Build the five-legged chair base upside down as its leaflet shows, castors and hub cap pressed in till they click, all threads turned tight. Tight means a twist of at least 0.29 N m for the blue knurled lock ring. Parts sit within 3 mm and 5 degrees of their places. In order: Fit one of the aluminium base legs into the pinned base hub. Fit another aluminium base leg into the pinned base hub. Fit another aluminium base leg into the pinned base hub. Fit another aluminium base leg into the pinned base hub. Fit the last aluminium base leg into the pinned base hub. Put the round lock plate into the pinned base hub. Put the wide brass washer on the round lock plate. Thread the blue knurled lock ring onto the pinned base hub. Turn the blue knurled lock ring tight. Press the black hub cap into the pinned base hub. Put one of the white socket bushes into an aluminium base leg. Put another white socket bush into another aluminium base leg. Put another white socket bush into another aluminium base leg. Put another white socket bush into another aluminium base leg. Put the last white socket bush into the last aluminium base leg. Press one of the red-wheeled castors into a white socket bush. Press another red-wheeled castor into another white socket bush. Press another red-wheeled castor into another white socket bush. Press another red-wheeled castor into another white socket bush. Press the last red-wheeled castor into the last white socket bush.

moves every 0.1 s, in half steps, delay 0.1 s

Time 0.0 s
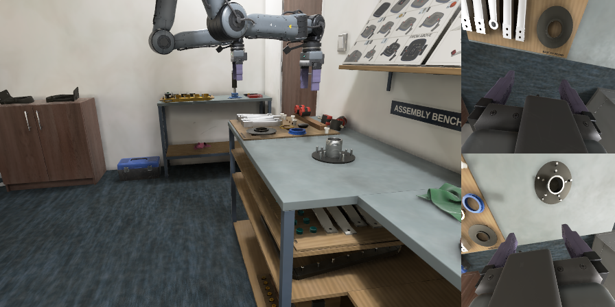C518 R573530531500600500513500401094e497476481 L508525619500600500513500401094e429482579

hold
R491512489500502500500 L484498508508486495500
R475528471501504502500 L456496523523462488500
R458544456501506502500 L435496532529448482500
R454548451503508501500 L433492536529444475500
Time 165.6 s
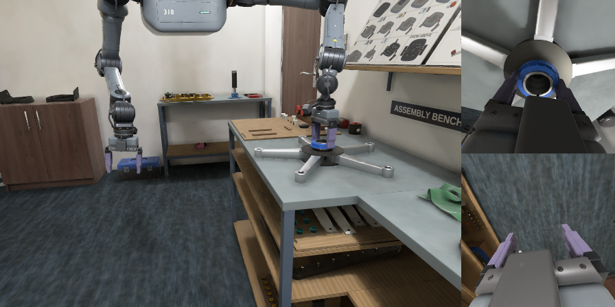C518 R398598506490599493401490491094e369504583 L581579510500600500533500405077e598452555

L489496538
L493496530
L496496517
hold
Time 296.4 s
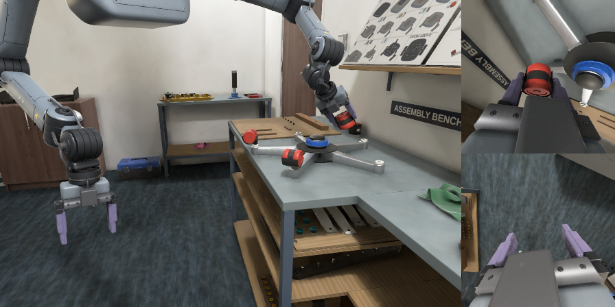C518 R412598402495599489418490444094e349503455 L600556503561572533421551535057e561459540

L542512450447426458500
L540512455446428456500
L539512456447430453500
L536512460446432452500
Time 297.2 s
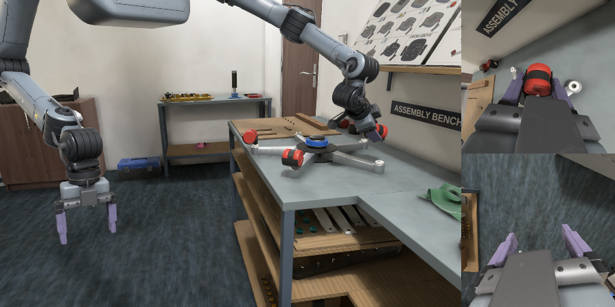C518 R412598402495599489418490444094e349503455 L617562484564560548501562422057e555477513

L536508468445442443500
L535508469446446444500e476526477
L530506476457458454500e479526490
L520502487469472465500e487518494
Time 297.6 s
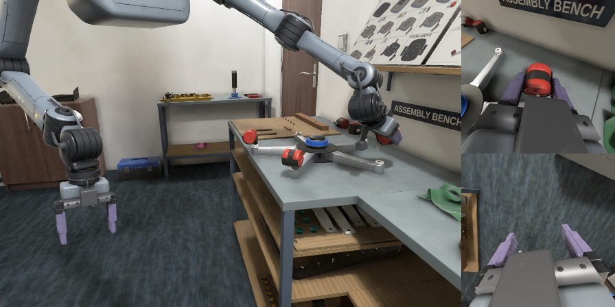C518 R412598401495599489418490444094e349503455 L625565477565553554555517418057e550483504

L514498491483486480500e494510499
hold
hold
hold
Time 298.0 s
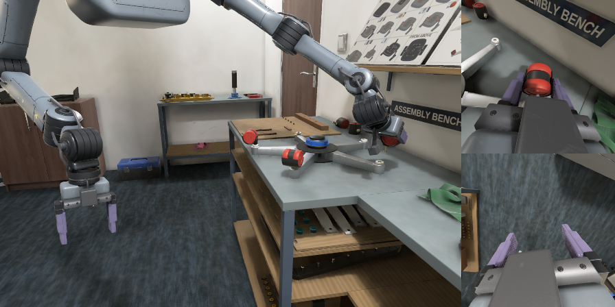C518 R412598401495599489418490444094e349503455 L627565476566551555564501423057e548485503

hold
hold
L487502487
L473504472501502502500
L466506465
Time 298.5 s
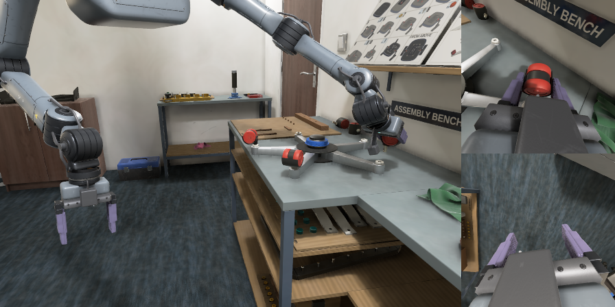C518 R412598402495599489418490444094e349503455 L626565475566551555564501423057e548485503

L471508469
L481514481
L493518493e486510490
L497518499e490508495
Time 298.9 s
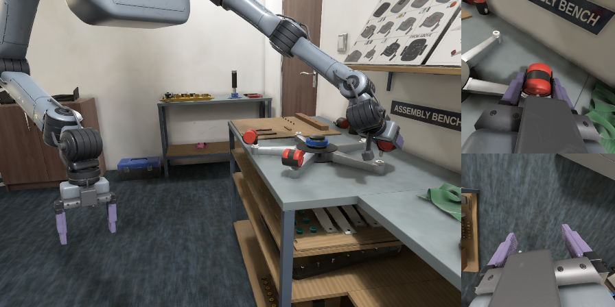C518 R412598401495599489418490444094e349503455 L620567469566551555563502422057e545487499

L497514502500502500500
L501508497
L504504495
L503502498
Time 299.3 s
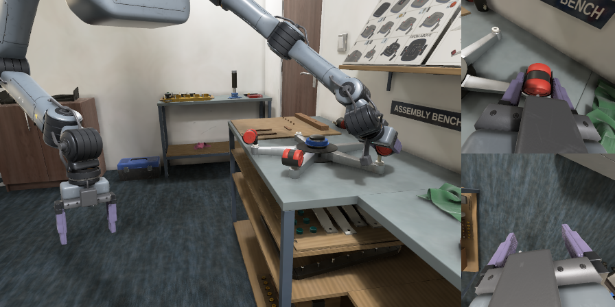C518 R412598402495599489418490444094e349503455 L619570468567551554562502422057e543489498

L502502503
L500502504
L498502501
L499504498
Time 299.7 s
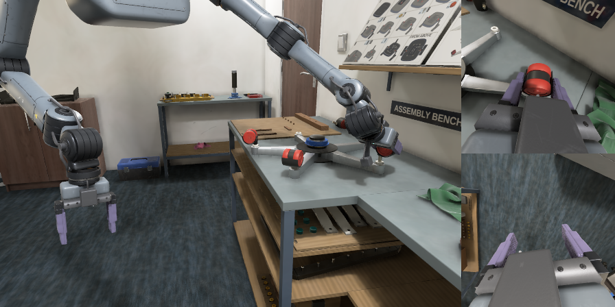C518 R412598402495599489418490444094e349503455 L620571468567551554562502422057e543489497

L499508498
L500516500
L500524500
L497526499498500501500
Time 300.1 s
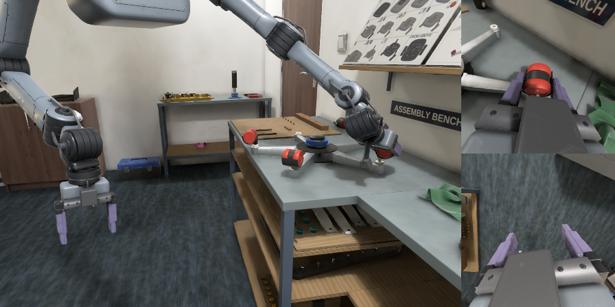C518 R412598402495599489418490444094e349503455 L619573469566551554562502422057e541489495

L497524502
L495528503496502505500
L493534507
L493536507
